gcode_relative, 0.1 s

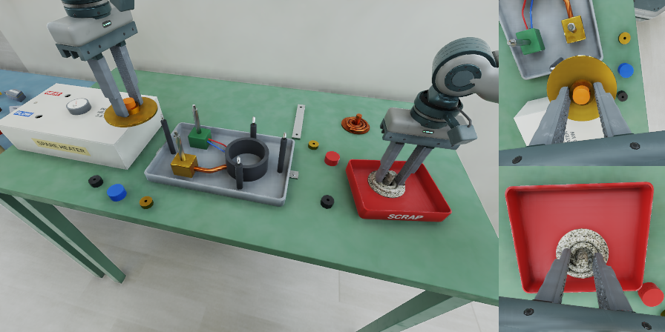R 453 -385 850, 0 0 -100, 35 94 0, 34. L 602 173 999, 0 0 -100, -89 45 0, 37. Camera 134 -12 1281, 68 -9 -73, -14 -99 0

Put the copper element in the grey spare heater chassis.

T1 G91 G1 X1.3 Y-0.1 Z10.9
T2 G91 G1 X0.0 Y0.0 Z0.0 A0.0 B0.0 C0.0 S26.7
